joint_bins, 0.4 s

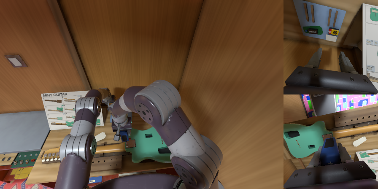R joints -39 24 17 101 -2 38 41, 368 54 253, 1 -2 -100, 0 100 -2, 46. L joints -2 75 -4 56 2 28 -1, 707 169 146, 42 -2 -91, 3 100 -1, 56. Torso joints 803. Base. Camera 24 -8 883, 71 -7 -70, -10 -99 0

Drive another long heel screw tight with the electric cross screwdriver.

128 128 128 128 128 127 128 98 128 128 128 128 128 128 128 152 128 128 128 128
